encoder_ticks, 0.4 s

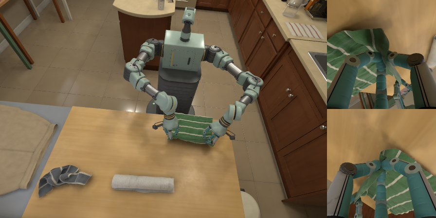R joints 104 16 -102 73 -106 80 36, 647 -30 929, 29 20 -94, -96 6 -28, 2, tips 0 -9 143, 8 3 142, -9 4 143. L joints 97 39 -91 79 -101 77 21, 648 175 927, 29 -39 -87, 96 12 27, 0, tips 0 10 144, 4 -3 142, -6 -4 143. Torso joints 257. Base. Camera 1111 -108 1848, -58 1 -82, -8 99 7
3230,2231,890,2880,847,2954,2457,2,0,-9,143,8,3,142,-9,4,143,3146,2488,1010,2945,900,2925,2287,0,0,10,144,4,-3,142,-6,-4,143,257,0,0,2048

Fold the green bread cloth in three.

3265,2276,874,3074,748,2933,2639,12,0,9,132,-14,-8,126,15,-9,125,3174,2545,984,3135,786,2895,2466,16,0,-8,133,-17,10,125,17,10,124,258,0,0,2048
